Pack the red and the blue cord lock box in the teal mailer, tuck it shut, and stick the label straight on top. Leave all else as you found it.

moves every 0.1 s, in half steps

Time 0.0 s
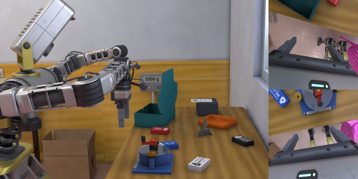C512 R487601585500600500486500401110e463556517 L483597685500600500486500401110e420557718

hold
L489500485e494492500
L470500465e484470498
L456500453e474446494
L448500455e467452494
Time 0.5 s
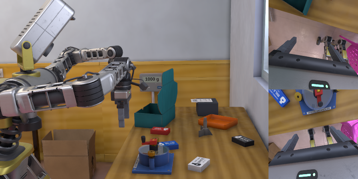C512 R487601585500600500486500401110e463556517 L476597677500600501486501401110e417550717

L461500469
L484498487
L497500499
hold
hold
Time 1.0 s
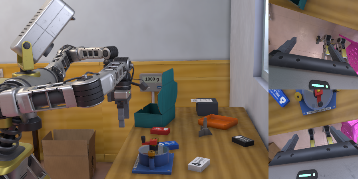C512 R487601585500600500486500401110e463556517 L472597674500600500486500401110e414547717

B500500497
B500500490
B500500480
B500500469
L501500497 B500500459
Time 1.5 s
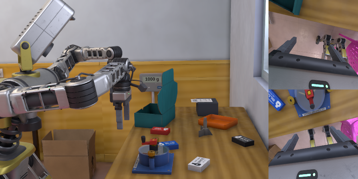C512 R487601577500600500479500402110e459556513 L478597668500600500479500402110e421547715

R499500498 B500500451
B500500443
B500500437
B500500431
L502500499 B500500427
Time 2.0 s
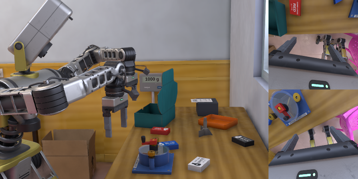C512 R480601554500600500456500410110e439556499 L493597644500600500456500410110e448548704

R499500498 B500500424
B499500423
B499500422
R500500500 B500500423
B500500426
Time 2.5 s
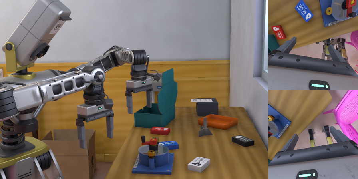C512 R464601528500600500432500427110e409556487 L504597610500600500432500427110e479548681

B500500430
B500500435
B500500441
B500500448
R501500502 B500500457
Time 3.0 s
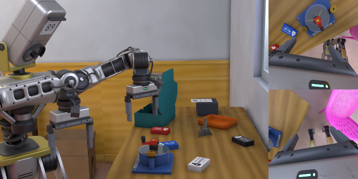C512 R448601511500600500417500445110e383556485 L505597582500600500417500445110e498548656

B500500466
L499500503 B500500476
B500500486
R503500501 L501500502
R503500501
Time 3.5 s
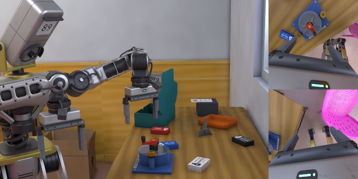C512 R443601508500600500413500450110e375556486 L504597575500600500413500450110e502547647

hold
hold
L511502517500482496464
L526504537499462492500
L537508556498448490500
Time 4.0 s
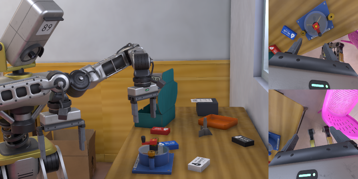C512 R443601508500600500413500450110e375556486 L508598581504600500425503434074e498543651

L544516568497440488500
L549526575496438486500
L547534576496438486500
L546548572495438487500
L545562566494438485500
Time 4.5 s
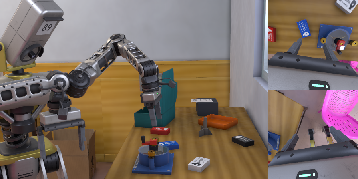C512 R443601508500600500413500450110e375556486 L521608601516599501476505403074e482532661

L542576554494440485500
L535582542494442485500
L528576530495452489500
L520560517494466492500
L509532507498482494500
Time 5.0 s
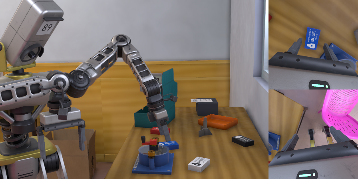C512 R443601508500600500413500450110e375556486 L529627610525597505520500402074e485533659

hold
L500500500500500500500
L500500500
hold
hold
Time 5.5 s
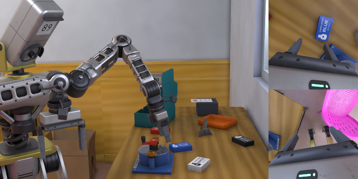C512 R443601508500600500413500450110e375556486 L529627610525597505521500402074e486534659

L512496482500478500500
L524492468501458502500
L526498474500452500500
L523504488499454498500
L514504496499472498500
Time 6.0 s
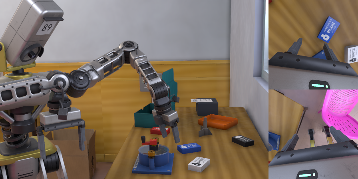C512 R443601508500600500413500450110e375556486 L535627604522597514554500416074e494540655

L506502500
hold
L500500500
L504498498500502500500
L529492492502516499500
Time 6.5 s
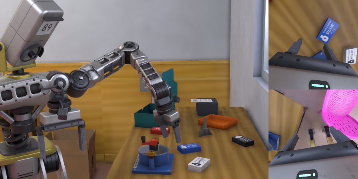C512 R443601508500600500413500450110e375556486 L536627604522597514553500416074e494541654

L557488485502530499500
L569498484500536500500
L564512486500536500500
L538512493500522500500
hold
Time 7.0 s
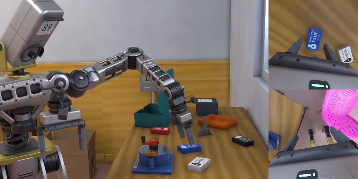C512 R443601508500600500413500450110e375556486 L550628601525597508530500404074e499547652

hold
L500498500500500500500
hold
L500500500
L500504500
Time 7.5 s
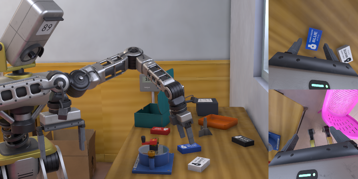C512 R443601508500600500413500450110e375556486 L550627601525597508529500404074e499547652

L503516501
L507528501
L507534501
L507532501
L505522502500502500500
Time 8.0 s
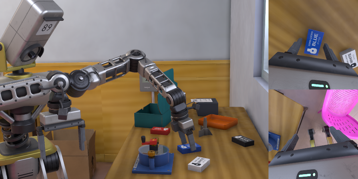C512 R443601508500600500413500450110e375556486 L552635601525597508529500404074e501550650

L503512501
hold
hold
L500500500500500500473
hold
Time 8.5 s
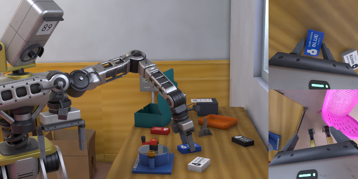C512 R443601508500600500413500450110e375556486 L552636601525597507529500404050e501550650

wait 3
L500500500500500500497
hold
hold
L500480500
L500456500
L499432498
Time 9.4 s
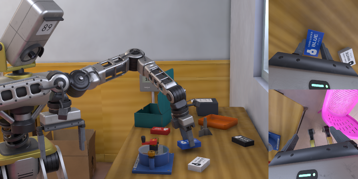C512 R443601508500600500413500450110e375556486 L552629602525597508529500404049e500549651

L491416499
L460412497
L429414495
L412416496
L404420495
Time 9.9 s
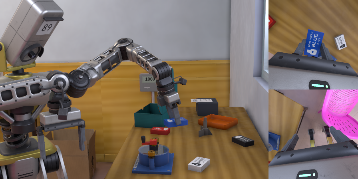C512 R443601508500600500413500450110e375556486 L536605601525596507528500404049e490537657

L407426496e451472527
L420438497
L454464498
L484490498
hold
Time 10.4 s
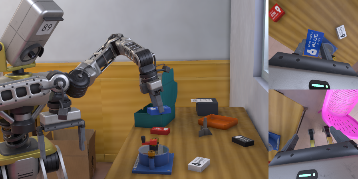C512 R443601508500600500413500450110e375556486 L522594600525597508529500404049e481532662

hold
hold
B496500496
B488500489
B478500480
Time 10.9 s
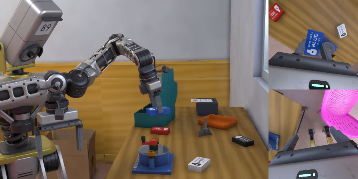C512 R439601509500600500412500452110e372556488 L521595600525597507526500404049e481532662

B470501472
L500498500 B462501465
R500500500 B455502459
B449502453
R498500501 L500500500 B444503448
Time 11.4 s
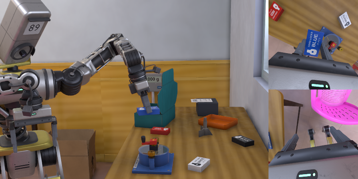C512 R415601524500600500406500466110e348556511 L510595600526597503511500401049e481532668

B439503444
L500500500 B436503441
B434504438
B432504437
B432504437
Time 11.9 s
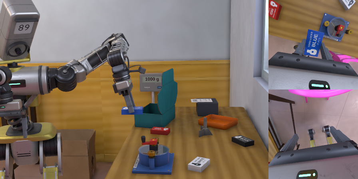C512 R384601553500600500401500489110e316556555 L494595605526597497488500401049e482532677

B433504438
B435504439
B438504442
B443503446
B448502452
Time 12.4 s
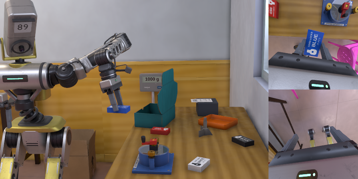C512 R362601586500600500401500512110e295556605 L481595612524597491466500406049e485532686

B454502457
B460502463
B468501470
L500500500 B476500478
R501500497 L500500500 B485500486
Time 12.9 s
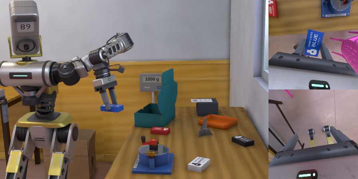C512 R353601606500600500403500524110e289556635 L474594618523597488455500411049e487532691

B493500494
L502502499 B495500503
B489500512
B477499522
L502498504 B466499531
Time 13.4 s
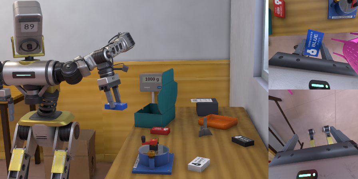C512 R359601612500600500402500519110e292556640 L480595630524597490459500409049e489532700

R502498504 L502498504 B457499539
B450498546
R503500501 L501500502 B444497552
B439497556
B435497559
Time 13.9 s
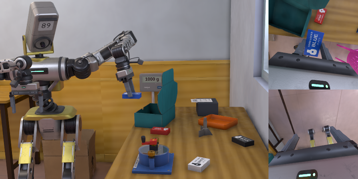C512 R383601642500600500400500500110e311556655 L497595683525597494477500403049e492532750

B434496561
L499498503500498500500 B435496561
B437496559
B441497556
B446497551
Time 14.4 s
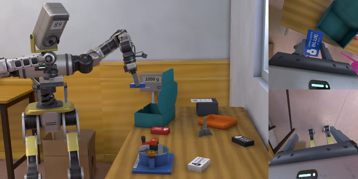C512 R401601682500600500403500477110e329556678 L504595747526597500501500400049e483532813

B452498545
B460499537
L501500497 B469499529
R499500498 B479499520
L498500496 B489500510
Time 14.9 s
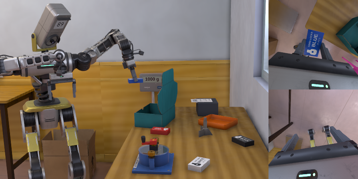C512 R407601703500600500406500466110e336556693 L501594780526597503512500401049e471532847

R498502496 L500500496 B498500505
L500502496 B505500509
B510500519
R503500501 L501500502 B513501530
B517501540
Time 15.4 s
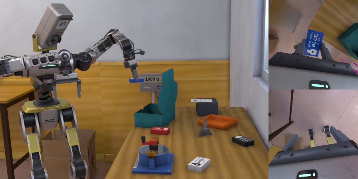C512 R415601702500600500409500459110e343556688 L504595785525597505519500402049e470532850

L501500502 B522501548
B525501556
B528502563
L501500502 B531502568
B533502572
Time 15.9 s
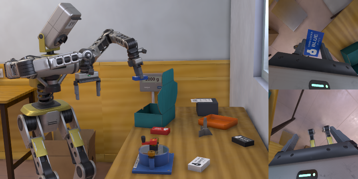C512 R443601702500600500421500439110e374556673 L509595804523597511542500409049e461532859

R500500500 L500500500 B534502576
B535503578
R501500502 B535503578
B535503577
B534502574
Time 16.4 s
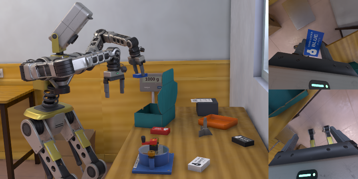C512 R476601712500600500442500418110e420556664 L509595829519597517567500426049e447532867

B532502570
B529502565
B526502560
B524501553
B520501544
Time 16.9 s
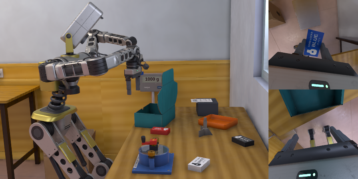C512 R499601727500600500463500407110e457556667 L504595848515597521582500443049e434532870

R499500498 B516500534
L500500500 B511500525
B507500515
R499500498 L501500497 B502500506
hold
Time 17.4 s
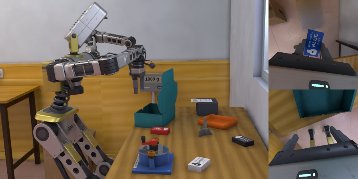C512 R505601731500600500469500405110e470556669 L502595853513597522586500449049e430532871

hold
L500498500500502500500
hold
hold
R496498500500498500497 L503500497498502501500
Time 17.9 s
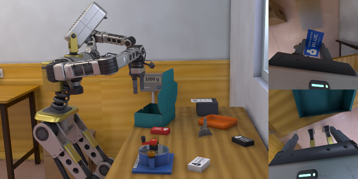C512 R505601731500600500469500405110e469556669 L502594852513597522585500448049e430532871

R478494494502494499500 L516504476487514499500
R455486486504488498500 L532510452473526498500
R427476477503478497500 L539512423466534497500
R406468468505468496500 L543512395464540496500
R399466456507462495500 L538510384470538495500
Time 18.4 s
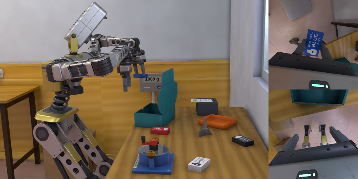C512 R487595725503600504489504401107e463555658 L512597833517598491567481428049e439541875

R407468444507460495500 L532508380475534493500
R420470430508456494500 L527508380482530493500
R436472414509450492500 L523508380486526493500
R462482401509448490500 L521508380488526492500
R489492392509448490500 L519506381490524491500e618624446
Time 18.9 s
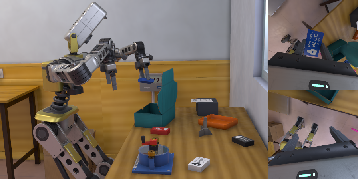C512 R470588703508599515534511407107e440560635 L518599799518594471543466417049e466567873

R518504393510450487500 L519506381492524491500e610594425
R539514397510454487500 L518506377495524489500e599572417
R557526404507458486500 L515510381498524490500
R570534414507462486500 L515508381498524490500
R577542424507466486500e488520497 L513510382500524489500
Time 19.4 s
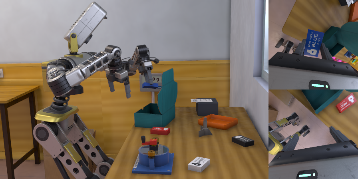C512 R484594676512595528570512430107e420569627 L523601766520591464520460410049e492586849

R582550433506470484500 L512510384504524490500
R586556442506472484500 L512510384506524489500
R588562452507474486500 L511512382508526488500
R590568462507476486500 L510514385512528486500
R592572470507478486500 L510518389516530487500
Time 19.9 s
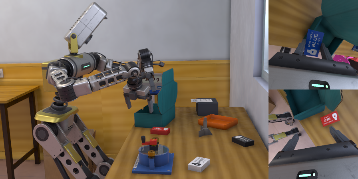C512 R507611662515591539587507450107e428576630 L526605734521592468492469405049e506588818

R590574477505480487500 L509522398525536487500
R584574484505482487500 L509526414533540486500
R568562491503486488500 L507526445536538487500
R548546495501490491500 L504522474531530491500
R526522500500494496500 L503512492518518497500
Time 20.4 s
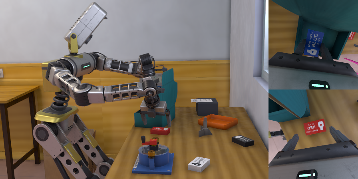C512 R525627658517588545593500463107e443584639 L528611717524596489460499408049e508581793

R510506502 L502504499506506500500
hold
hold
R504512509500502500500 L500518500
R507526517 L500538500e498514510
